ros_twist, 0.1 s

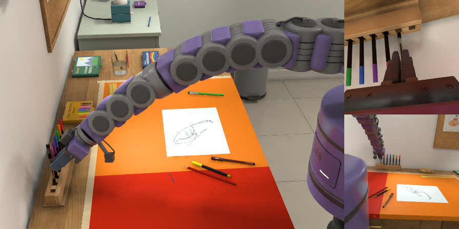R 869 -167 866, 69 -11 -71, 16 99 0, 7. Base. Camera 719 873 1651, -14 -84 -53, -99 17 0

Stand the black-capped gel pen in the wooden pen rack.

twist: {linear: {x: 0.002, y: 0.003, z: -0.088}, angular: {x: 0.00, y: 0.00, z: 0.00}}
gripper: {position: 0.000}
cmd_vel: {linear: {x: 0.000, y: 0.000}, angular: {z: 0.00}}
